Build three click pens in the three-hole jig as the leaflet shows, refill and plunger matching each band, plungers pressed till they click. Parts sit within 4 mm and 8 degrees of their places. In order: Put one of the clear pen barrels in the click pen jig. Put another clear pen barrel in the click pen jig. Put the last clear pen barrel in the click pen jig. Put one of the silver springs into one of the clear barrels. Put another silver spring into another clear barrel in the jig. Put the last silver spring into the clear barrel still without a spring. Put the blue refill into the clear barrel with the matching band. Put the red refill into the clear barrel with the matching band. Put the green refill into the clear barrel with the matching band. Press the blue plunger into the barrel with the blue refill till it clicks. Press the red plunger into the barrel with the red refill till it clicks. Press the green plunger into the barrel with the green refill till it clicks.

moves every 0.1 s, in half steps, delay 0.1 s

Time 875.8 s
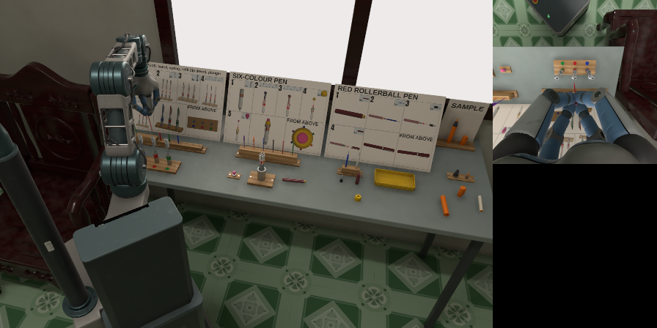C543 R406729571500600500446500584000t500492657i510500658m500508658r494500657e407653500

R496514495
R496522495
R498530496
R500538497i480500488m501481488r516500490
R500544500m501481488
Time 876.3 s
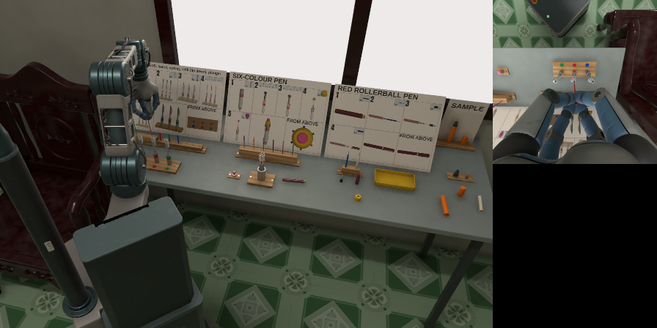C543 R405733570500600500446500584000t500492657i510500658m500508658r494500657e407653500

R500548500m501481488
R500550500m501481488
R498548499m502481488
R498546499m502481488
R500544500m502481488
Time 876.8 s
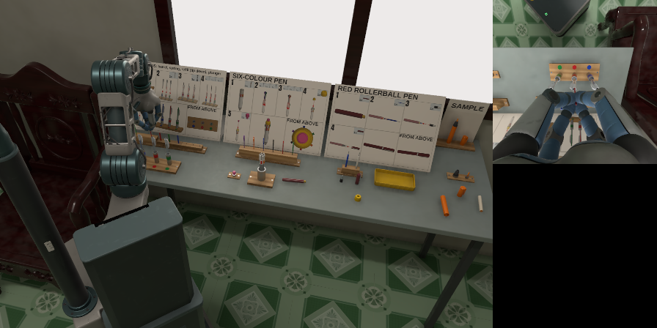C543 R405746570500600499446500584000t500492657i510500658m500508658r494500657e407654503

R500534500m502481488
R500520500m502481488
Rm502481488
R500502500m502481488
Rm502481488
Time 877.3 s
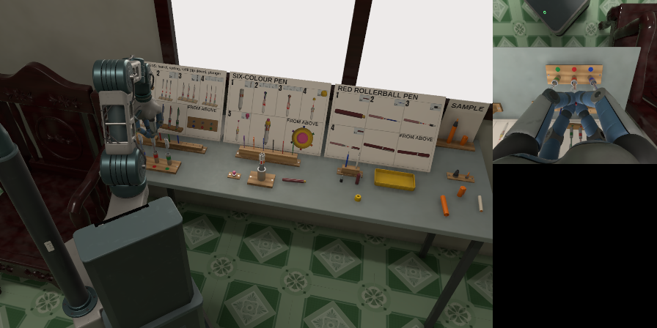C543 R405755569500600500446500584000t500492657i510500658m500508658r494500657e407655506

Ri480500487m502481488
Rt500508496i485500491m502485491r512500493
Rt500503499i495500498m501495498r504500498
R500502500t500499500i501500500m500501500r499500500
R500500500t500497500i503500500m500503500r497500500
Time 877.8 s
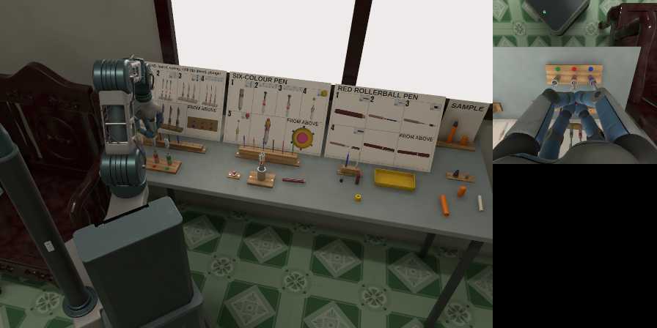C543 R405755570500600500446500584000t500492657i511500658m500508658r493500657e407655506

R500494500t500495499i505500499m500505499r495500499
R498476503t500491499i508500499m500509498r490500499
R491462513t500493500i505500500m500507499
R468468541t500496500i502500500m500504500r494500500
R446486570
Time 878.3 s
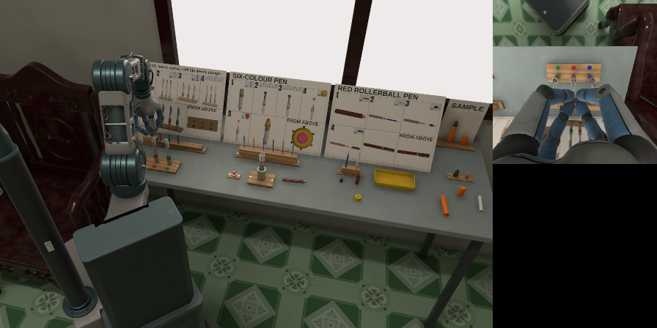C543 R404750571500600500446500584014t500483657i518500657m500516657r485500657e406655505

R436502584r500500501
R436510587t500500501
R437516585
R437522585
R442536579
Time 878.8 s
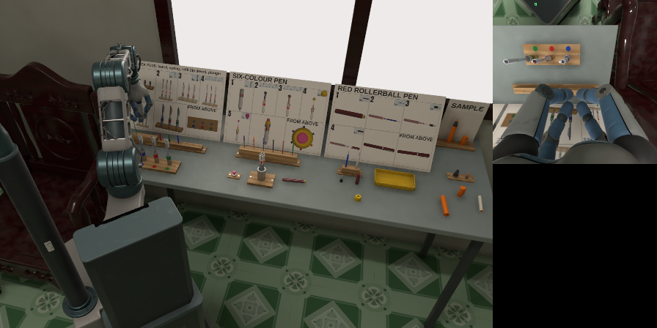C543 R389750592500600499446501584016t500483658i517500657m500518658r483500658e398666524

R450550567
R468560541
R487560518t500506500i495500500m500495500r506500500
R499544504
R502528501t500506500m500495500r506500500
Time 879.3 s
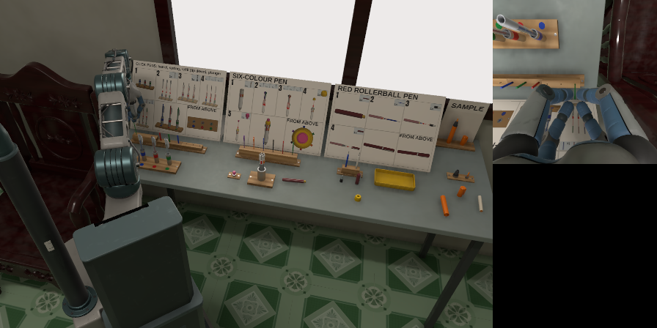C543 R378763606500600499446501584015t500484658i517500657m500517658r484500658e391684537

R500514500t500506500i495500500m500494500r506500500
Rt500506499i495500500m500494500r506500499
Rt500506499i495500500m500494500r506500499
Ri493500499m500494499
Rt500507497i493500497m500492496r509500496
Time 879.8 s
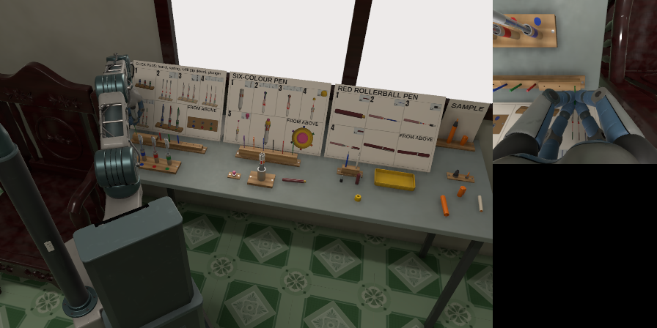C543 R378767606500600500446500584004t500489659i512500659m500512659r489500659e391685537

Rt500512494i485500492m500485491r517500491
Rt500516492i481500489m500480488r522500488
Rt500513493r518500490
R500498500i482500489m500481489r517500490
R500488500t500512493
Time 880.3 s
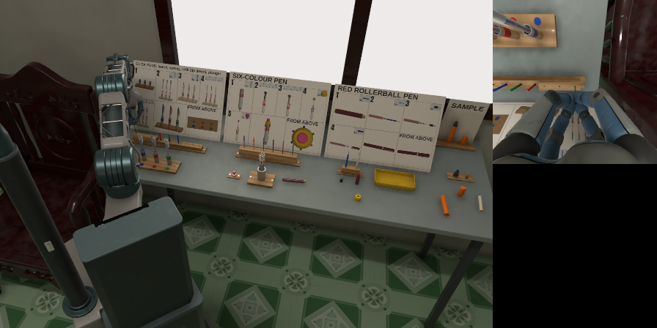C543 R378767606500600500446500584000t500493658i510500658m500509658r493500658e391685537

R500470500
R500442500i481500488r518500489
R501418498t500513492m500480488
R506404495i480500488m500479487
R512398489i481501488r519501488
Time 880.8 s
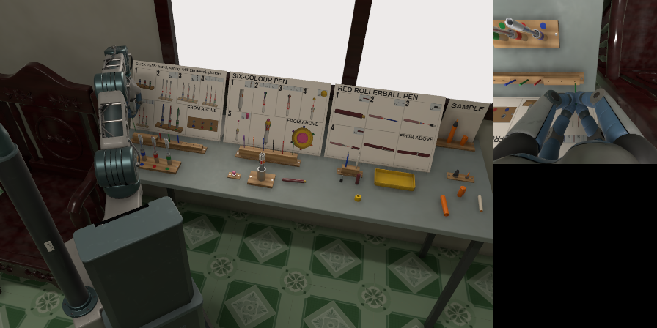C543 R378758606500600500446500584000t500493658i509500658m500509658r493500658e392682536

R526402477
R541412463
R558434446
R571458435
R578480428
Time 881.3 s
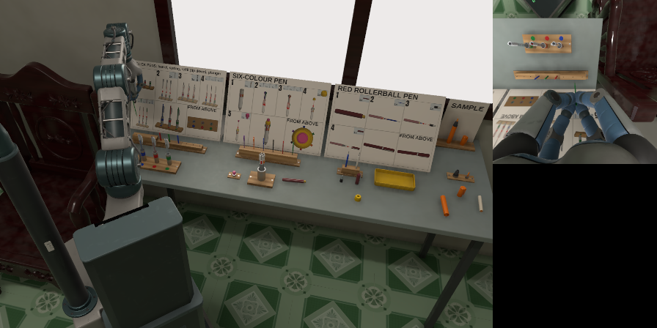C543 R387731598500600500446500584000t500494658i509500658m500509658r493500658e397669526

R579494426i481501488m501479487r518501489
R579500426i481501488m501479487r518501489e545458429
R579502426i481501488m501479487r518501489
R576502431i481501489m501479487r518501489
R565502438i481502489m501479487r518502489
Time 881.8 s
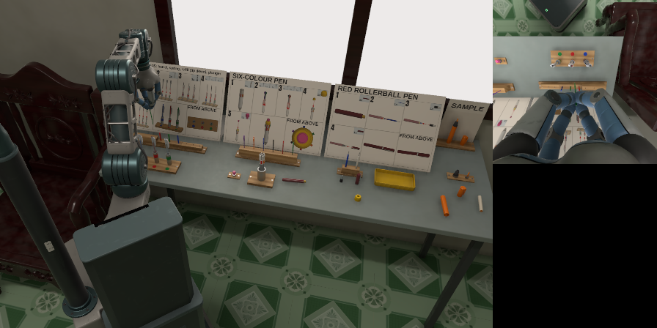C543 R408729578500600501446499584000t500494658i509500658m500509658r493500658e409655506

R548502456i481502489m501479487r518502489
R531500473i480502488m501479487r518502489
R514500488i480502488m501479487r518502489
Rt501512493i480502488m501479487r518502489
Ri481502488m502479487r518502489
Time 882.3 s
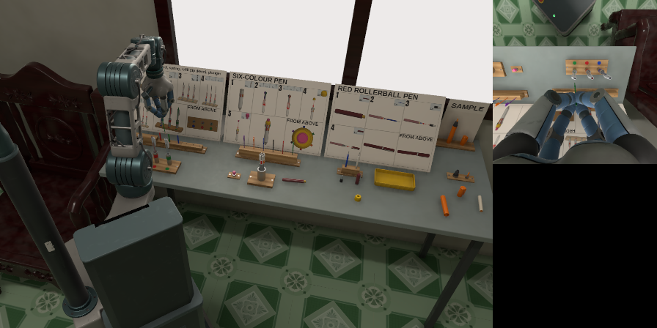C543 R419729568500600500446500584000t500494658i509500658m500509658r493500658e413652497

Ri481502488m502478487r518502489
Rt501512493i480502488m502478487r518502489
R498502499t501512493i481502488m502478487r518502489
R500508497t501512493i481502488m502478486r518502488
R499514494t501512493i481502488m502478486r518502488
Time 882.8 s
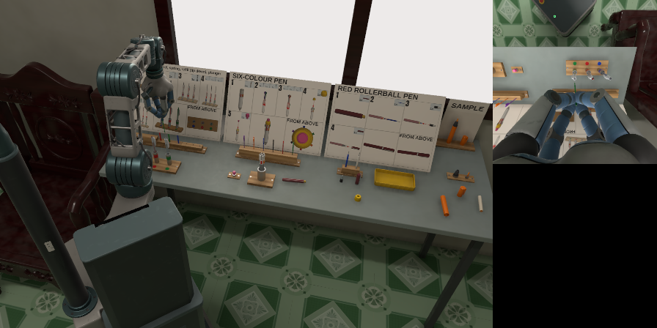C543 R419730568500600500446500584000t500494658i509500658m500509659r493500658e413652497

R499522494t501512493i481503488m502478486r518503489
R500530497t501512493i481503488m502478486r518503489
R498538499t501512493i481503488m502478486r517503489
R500544500t501512493i481503488m502478486r517503489
R500548500t501512493i481503488m502478486r517503489
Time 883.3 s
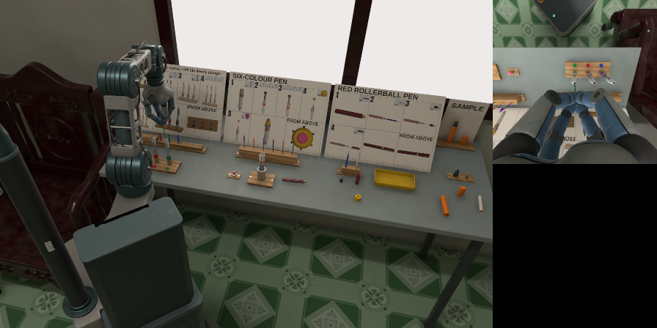C543 R419736567500600500446500584000t500494658i510500658m500509658r494500658e413652498

R501550498t501512493i481503488m502478486r517503489
R500548500t501512493i481503488m502478486r517503489
R500546500t501512493i481503488m502478486r517503489
R500544500t501512493i481503488m502478486r517503489
R500532500t501512493i481503488m502478486r517503490
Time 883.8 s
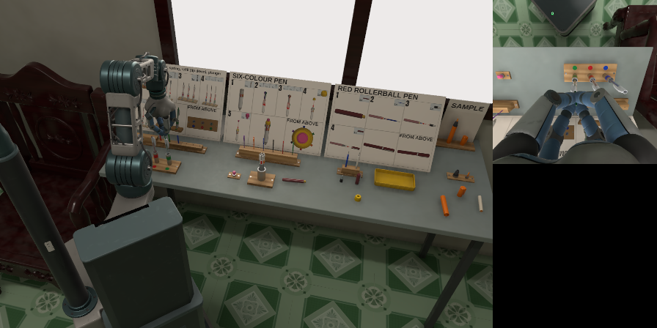C543 R419751567500600499446500584000t500493658i510500658m500509658r493500657e414654502

R500520500t501512493i481503488m502478486r517503490
Rt501512493i481503488m502478486r517503490
R500502500t501512494i481503489m502478486r517503490
Rt501512494i481503489m502478486r517503490
Rt501512494i481503489m503478486r517503490
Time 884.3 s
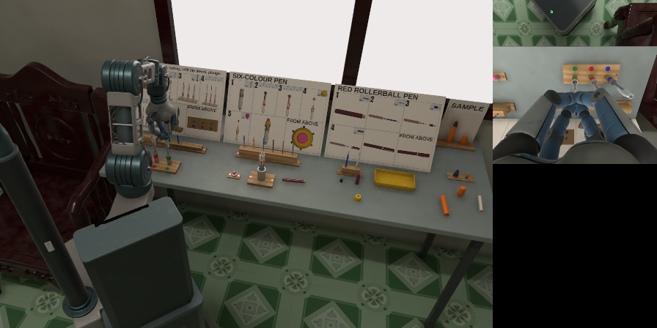C543 R419755567500600500446500584000t500493658i509500658m500509658r493500658e414654504

Rt501509495i485502492m502483490r513502493
R500502500t500503498i495501497m501494497r504501498
Rt500499500i501500500m500501500r499500500
R500500500t500497500i503500500m500503500r497500500
R500494500t500495499i505500499m500505499r495500499
R499478502t500489499i510500499m500509499r490500499
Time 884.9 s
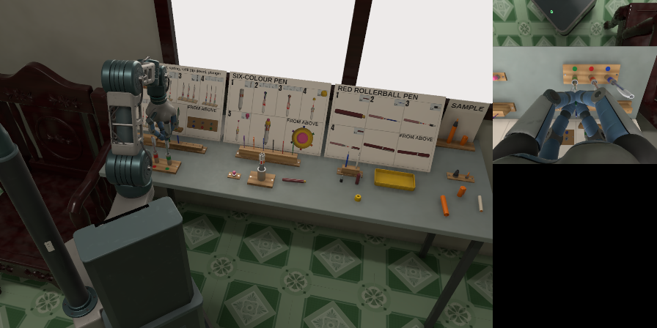C543 R419755567500600500446500584002t500491659i512500658m500512659r491500658e414654504

R501466508t500492499i507500499m500506499r492500499
R508478540t500495500i503500500r495500500
R514500574i499500500m500500499
R517522588t500501500m500499500
R514532584
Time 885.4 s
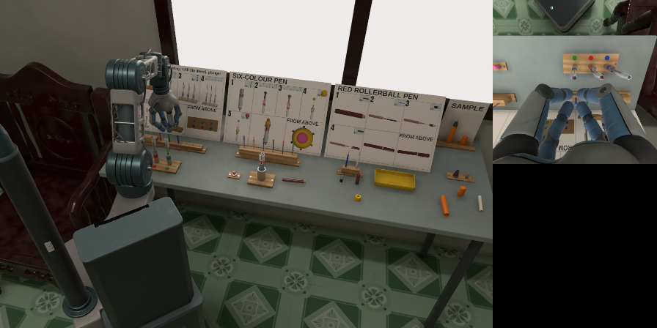C543 R421751578500600499446501584017t500482658i518500657m500518657r483500657e415657510

R513546575
R512560567
R509572550
R505578531
R502572514
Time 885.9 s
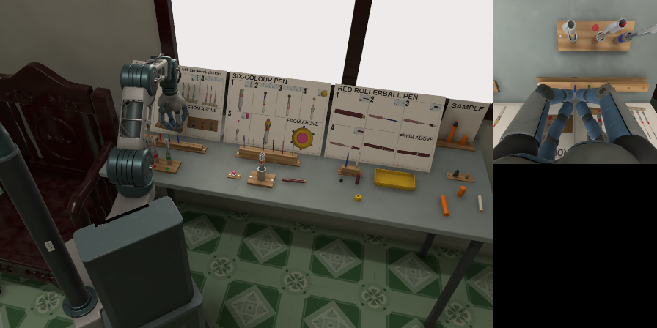C543 R424764594500600499446501584015t500483657i517500657m500517658r483500658e417671529

R502560504t500505500i495500500m500495500r505500500
R500540500
R500524500t500505500m500495500r505500500
Rt500505500i495500500m500495500r505500500
Rt500505500i495500500m500495500r506500500
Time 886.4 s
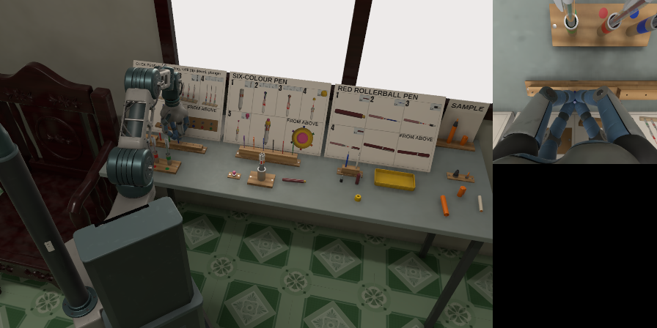C543 R424778596500600499446500584006t500488658i513500657m500513658r487500658e418677534

R500500500t500506500i495500500m500494500
Rt500501499i493500499m500499499r501500499
Rt500505497i494500497m500492496r507500496
Rt500510493i486500491m500483489r516500490
Rt500512493i484500490m500481489r519500489
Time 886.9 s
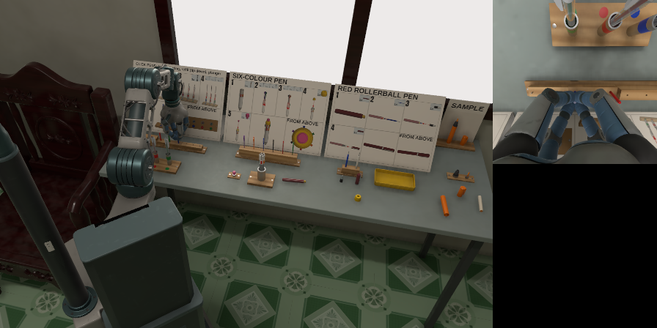C543 R424778596500600500446500584003t500490658i510500659m500511659r489500658e418677534

hold
R500496500i485500491
R500486500
R500472500
R501448498
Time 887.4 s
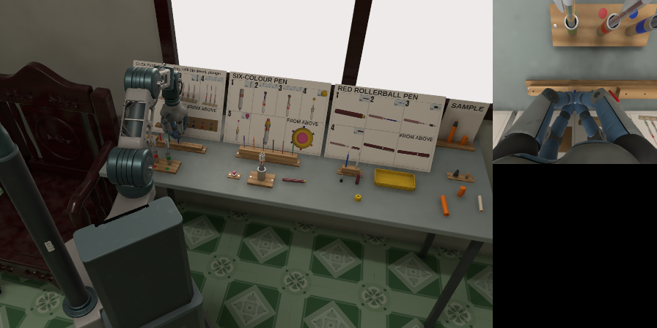C543 R424776596500600500446500584000t500491657i509500657m500510658r490500658e418677533

R500424500
R497408498t500511494i484500490m499481489r518500489
R490402493t500513493i482500489m499479487r521500488
R478404482t500514492i480500487m499477485r523500486
R462410473t500515492m499476485r524500485
